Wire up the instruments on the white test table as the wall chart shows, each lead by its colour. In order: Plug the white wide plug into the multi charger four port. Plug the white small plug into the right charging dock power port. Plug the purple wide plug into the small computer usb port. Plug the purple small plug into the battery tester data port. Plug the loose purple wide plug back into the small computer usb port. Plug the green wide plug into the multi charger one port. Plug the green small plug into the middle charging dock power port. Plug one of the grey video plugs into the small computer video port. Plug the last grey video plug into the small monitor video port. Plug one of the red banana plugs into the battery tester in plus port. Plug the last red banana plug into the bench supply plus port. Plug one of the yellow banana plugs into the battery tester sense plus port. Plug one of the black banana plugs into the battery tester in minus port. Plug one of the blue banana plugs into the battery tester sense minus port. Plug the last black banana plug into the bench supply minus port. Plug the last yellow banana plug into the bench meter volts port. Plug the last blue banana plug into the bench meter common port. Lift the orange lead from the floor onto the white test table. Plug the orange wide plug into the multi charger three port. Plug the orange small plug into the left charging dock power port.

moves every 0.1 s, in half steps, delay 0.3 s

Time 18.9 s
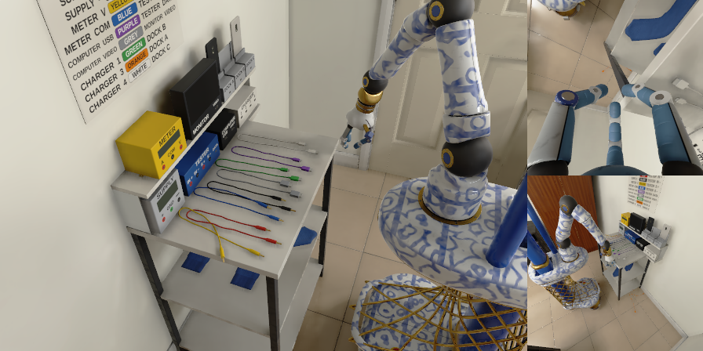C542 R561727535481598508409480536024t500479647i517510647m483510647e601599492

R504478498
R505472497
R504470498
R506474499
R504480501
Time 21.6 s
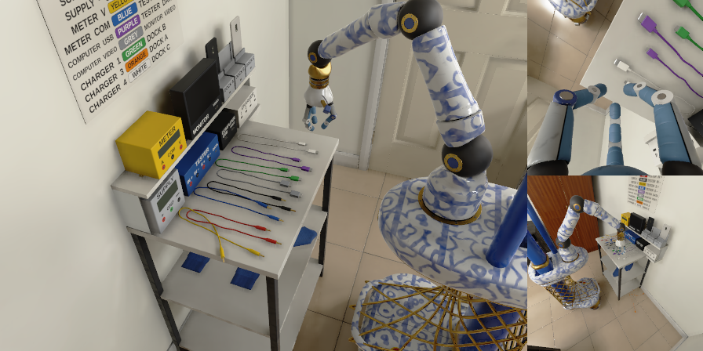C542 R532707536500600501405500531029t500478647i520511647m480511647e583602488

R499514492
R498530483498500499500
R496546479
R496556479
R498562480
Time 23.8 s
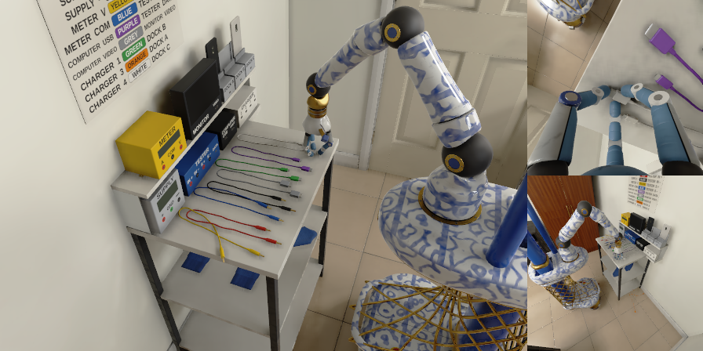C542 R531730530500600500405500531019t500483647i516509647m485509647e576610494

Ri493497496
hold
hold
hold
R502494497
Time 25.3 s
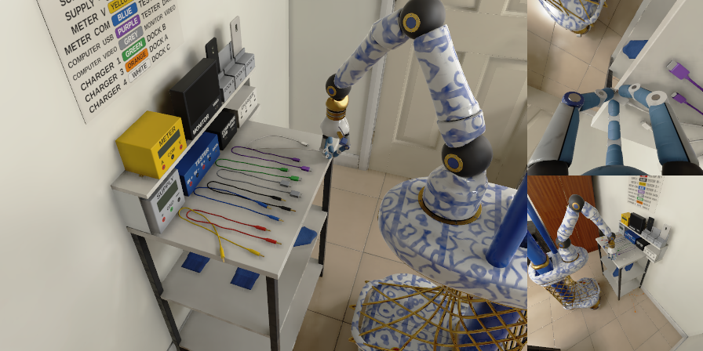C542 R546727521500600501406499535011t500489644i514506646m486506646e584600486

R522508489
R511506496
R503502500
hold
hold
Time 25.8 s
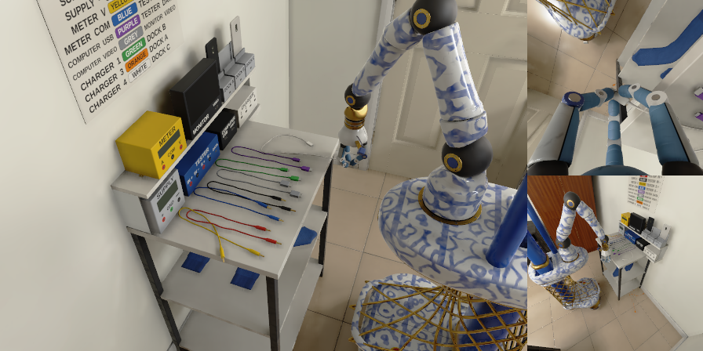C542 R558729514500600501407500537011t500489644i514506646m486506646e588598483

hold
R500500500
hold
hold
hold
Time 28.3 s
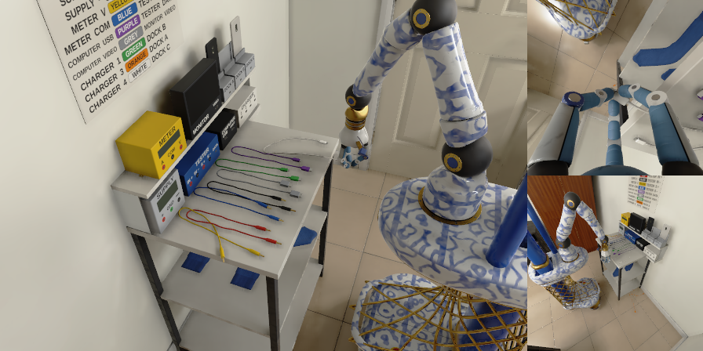C542 R558730514500600500407500537011t500489644i514506646m486506646e588598484

R497498500500500503500i500501500m499500500
R496496502502500504500t500499500i501501500m499501500
R493494502502500507500t500497500i501501500m499501500
R490494503504500508500t500496500i502501500m498502500
R488492506506500512500t500494501i504503500m496503500
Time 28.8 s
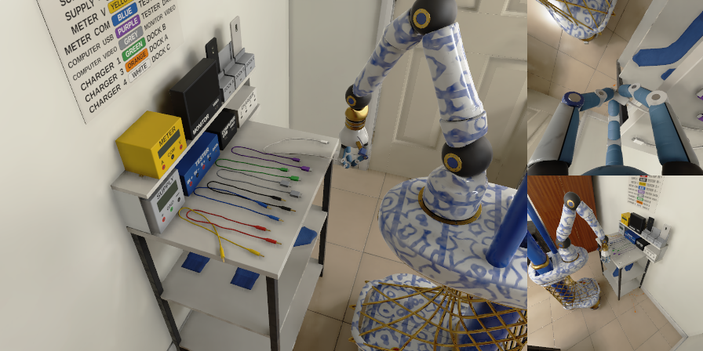C542 R558730514500600500407500537012t500489644i515506646m486506646e589598484

R485490506506500515500t500493501m496504500
R482490506505500517500t500494501i502503500
R485490506504500514500t500496501i501502500
R492494504t500497501
Rm500501500
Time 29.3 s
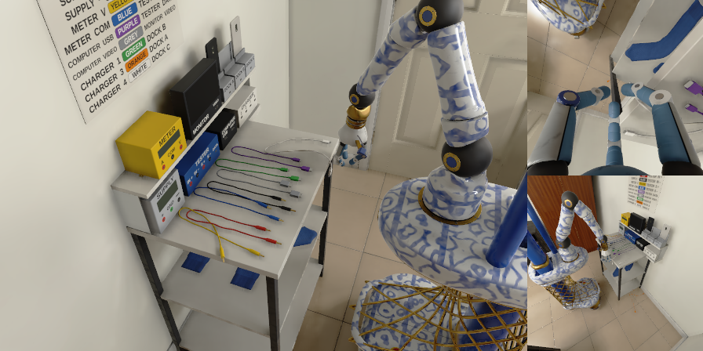C542 R555728515491599504408490537023t500482645i518509646m482509646e592596483

hold
hold
hold
hold
hold
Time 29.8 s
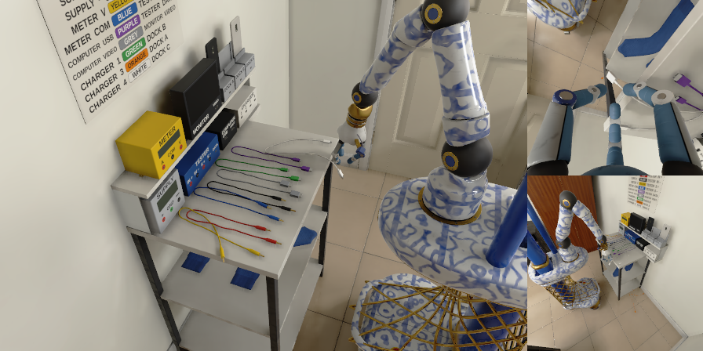C542 R553727516485599506409483537028t500478646i519511646m480511646e594596483

hold
R500512503499496502500
R499524504498490503500
R499536504496486505500
R499540504496486505500
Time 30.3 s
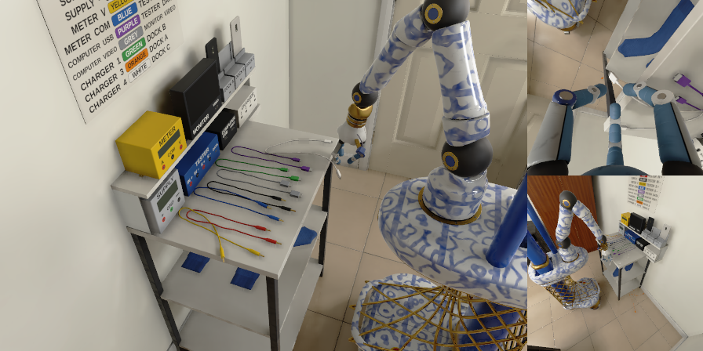C542 R553727516485599506409483537029t500478646i519511646m481511646e594596483

R498542503498488503500
R496542502499492502500
R494538501499496502500
R494530501
R496520502
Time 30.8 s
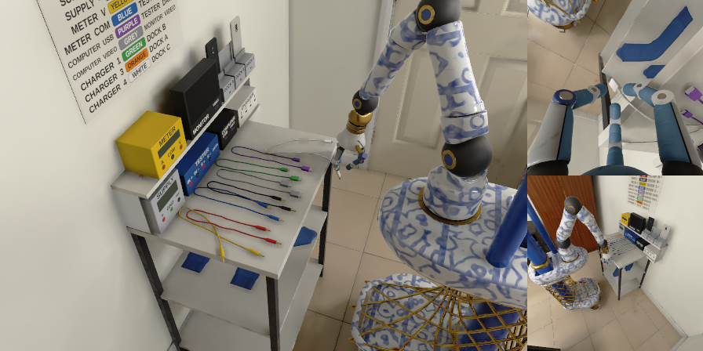C542 R553735517481598502406482528029t500478646i519511646m481511646e594602494

R497512500
R500506500
hold
hold
R502500501503500502500t500502500i498499500m502499500
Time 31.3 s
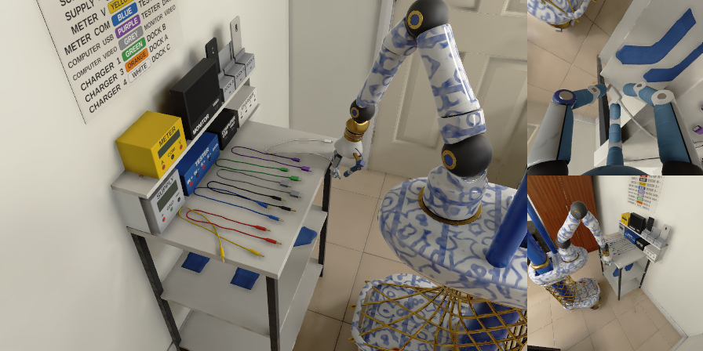C542 R551743517481598501405481526029t500478646i519511646m481511646e591607500

R502500501505500504500t500504500i496498500m504498500
R500500500503500505500
R500500500t500504500i496498500m504497500
Rt500504500i496498500m504497500
Rt500504500i496498500m504497500
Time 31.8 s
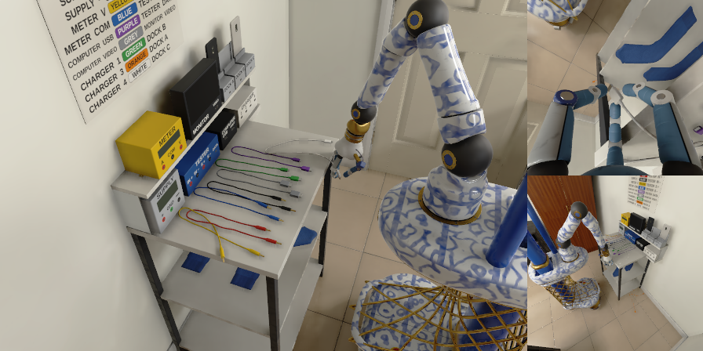C542 R551743517480598502405480526027t500479646i519510646m481511646e591607500

Rt500504500i500501500m500501500
Rt500504501i501501500
Rt500504500m500501499
Rt500505500
Rt500505500
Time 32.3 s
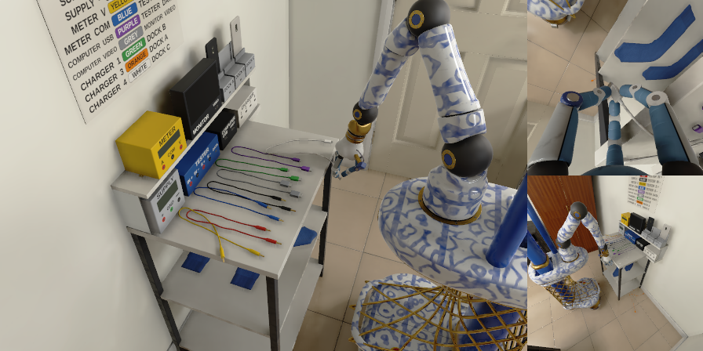C542 R551744517478597503406478525016t500486646i515508647m485508647e592607500

Rt500505500
Ri498499499
Rt500502498i494497497m505497498
Rt500503497i492495496m507496497
Ri493496497
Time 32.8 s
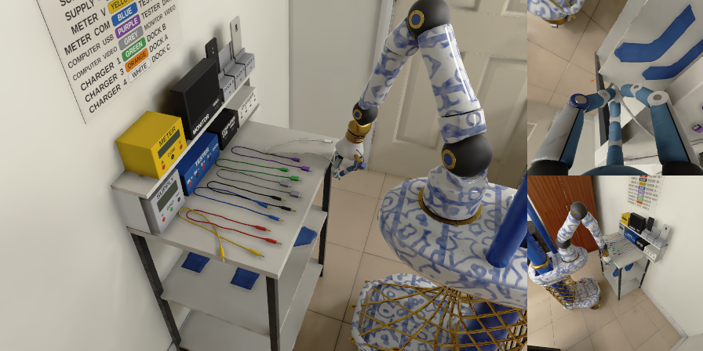C542 R551744517478597503406478525013t500493647i516509647m485509647e592607500

Rt500503498m507497497
R500498500498502499500t500505498i491496496m509496496
R504490498497510498500t500510495i484493492m516492492
R508478496492520497500t500513493i480491489m519490489
R516462492484534495500i480491488m519490488
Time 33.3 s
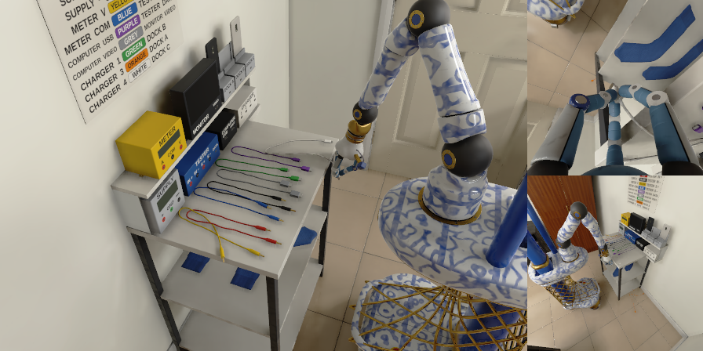C542 R551744517478597503406478525008t500495645i514507646m486507646e592607500

R520448491477550494500t500511493m520491488
R519440489473560496500t500510494
R513438493471566498500
R503442500469568501500
R490448503471568505500
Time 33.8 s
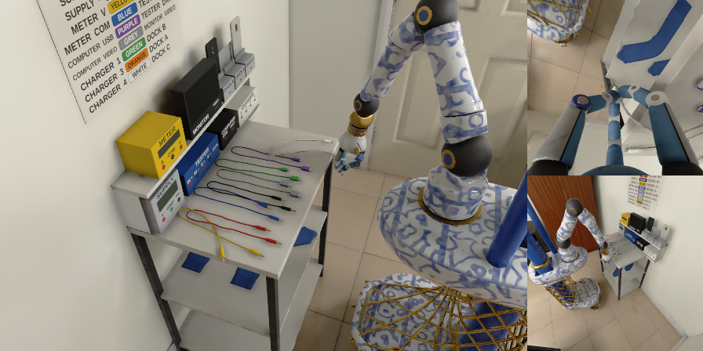C542 R554736516481598497414485549005t500497644i513506646m487506646e595602495

R478454508471568508500
R472460513471566510500
R462466518469566513500
R454472522469566513500
R447480524468564515500
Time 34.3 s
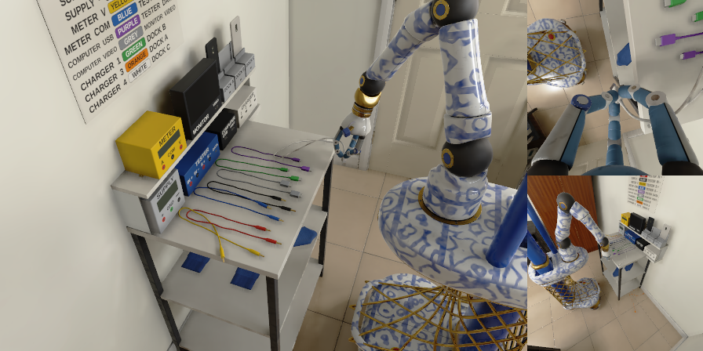C542 R554722515476596486453501588005t500497644i513506646m487506646e601596487

R443484526468564515500
R442490531465564515500
R440494534463562514500
R440498537463560514500t500509495i480491488m521492488
R442500538460560514500
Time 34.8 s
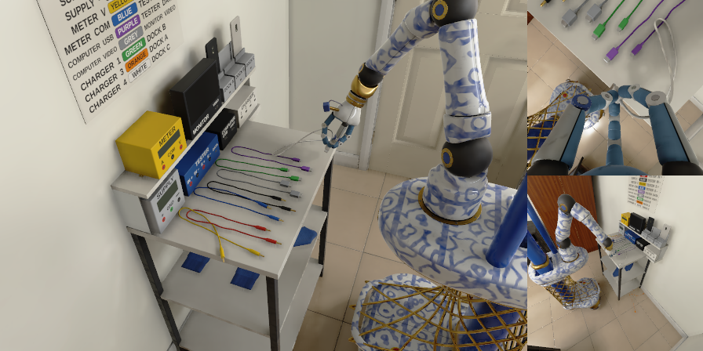C542 R540714520453586480514530594005t500497644i513506646m487506646e602598491

R445504543460560514500
R449506551460560514500
R453508562460560514500
R458508572460560514500
R466510588460562514500
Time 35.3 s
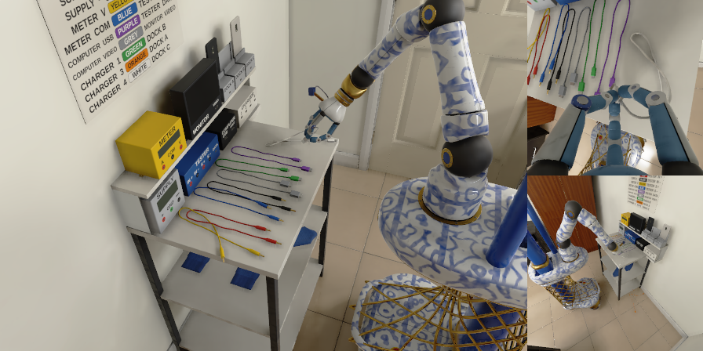C542 R524713530433573482552562558005t500497645i513506646m487506646e599605501

R475510603465560515500e508546545
R482508619473554514500i479492488
R487506628486548512500
R486508630497538508500
R477510625506526505500
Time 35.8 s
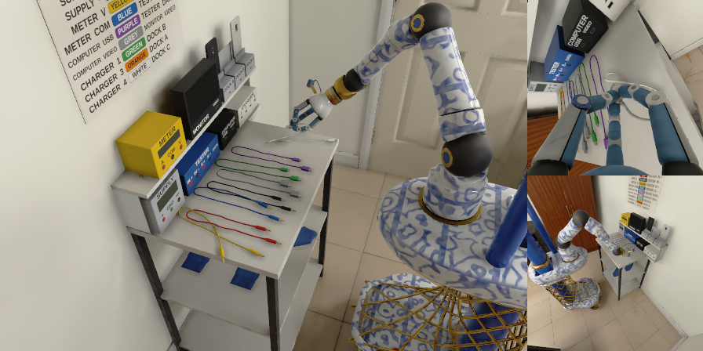C542 R513714551420560498560580500005t500497645i513506646m487506646e598616512

R455518615512518504500
R436524600515512504500
R429530574513510503500
R434528547510508503500
R452522528508506503500i478493487m521492487
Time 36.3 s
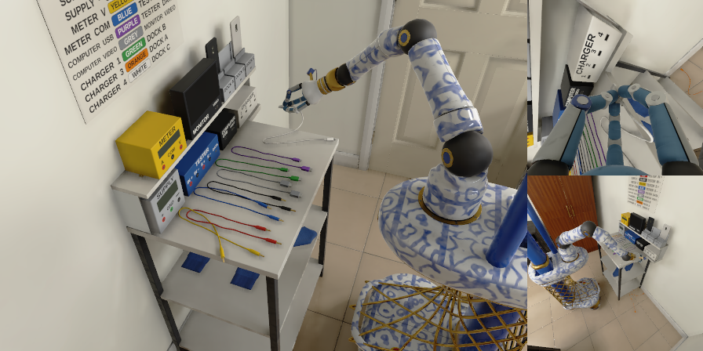C542 R508716581418554517551584480005t500497645i513506646m487506646e594631521

R472514516506504502500
R487506507
hold
hold
hold
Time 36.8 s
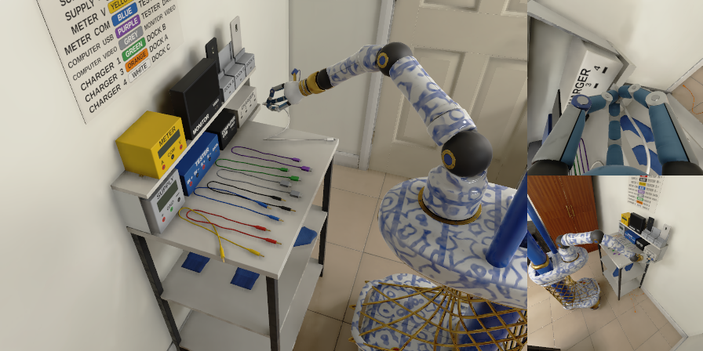C542 R493722596417550526547586482005t500497645i513507646m487506646e584646524

R493500505503500502500
R487498510505502507500t500508495m522493486
R484496513507502508500
R487494513505502507500
R494498508503500505500
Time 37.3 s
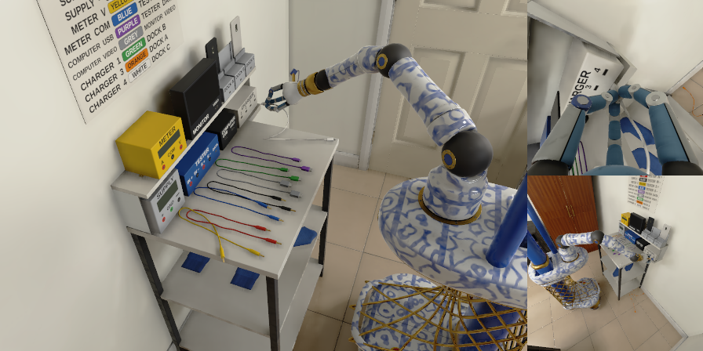C542 R492722597418550527547587483005t500497645i513507646m487506646e583647524

hold
hold
hold
hold
R500500500
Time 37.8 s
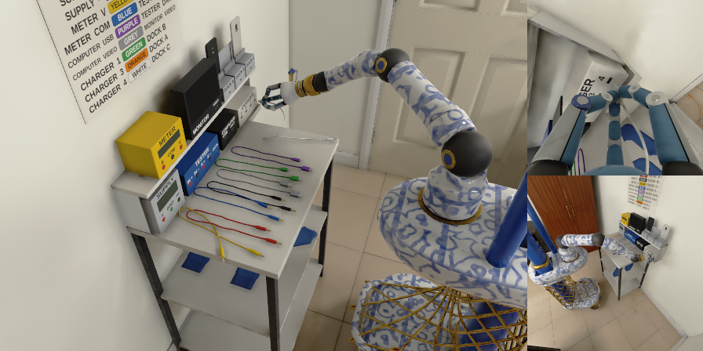C542 R489721599415544530542590486005t500497644i513507646m487506645e584651525

Rt500507496i478492487m522493487
hold
hold
hold
hold
